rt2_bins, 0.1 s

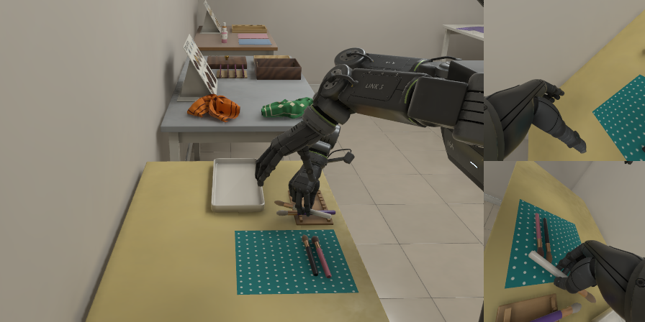R 437 -124 63, -1 -1 -100, 61 80 -1, 8, tips 12 26 105, 21 46 106, 5 48 105, -8 34 50, -18 34 45. L 526 123 270, 0 0 -100, -100 0 0, 81, tips 13 10 103, 18 -89 104, 3 -89 105, -11 -90 102, -24 -88 86. Base. Camera 635 969 663, -3 -92 -39, -100 3 1

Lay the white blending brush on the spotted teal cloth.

0 130 137 128 128 128 114 255 128 128 128 128 128 128 128 128 128 128 128 128 128 128 128 128 128 128 128 128 128 0 128 128 128 128 128 128 128 128 128 128 128 128 128 128 128 128 128 128
